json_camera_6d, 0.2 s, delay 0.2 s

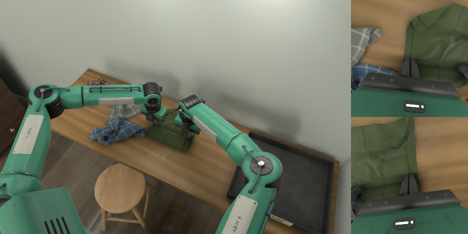R 56 82 1074, 0 60 80, 90 35 -25, 2. L -91 31 1112, 2 59 81, 90 35 -27, 3. Base. Camera 927, 0 -60 -80
{"right": {"position": [0.056, 0.082, 1.074], "rotation": [0.429, -0.725, 0.540, 0.903, 0.345, -0.254], "gripper": 0.002}, "left": {"position": [-0.091, 0.031, 1.112], "rotation": [0.442, -0.728, 0.524, 0.897, 0.347, -0.274], "gripper": 0.003}, "base": [0.000, 0.000, 0.000]}

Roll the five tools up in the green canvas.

{"right": {"position": [0.056, 0.081, 1.073], "rotation": [0.429, -0.725, 0.540, 0.903, 0.345, -0.255], "gripper": 0.003}, "left": {"position": [-0.090, 0.030, 1.109], "rotation": [0.443, -0.727, 0.526, 0.897, 0.349, -0.273], "gripper": 0.003}, "base": [0.000, 0.000, 0.000]}
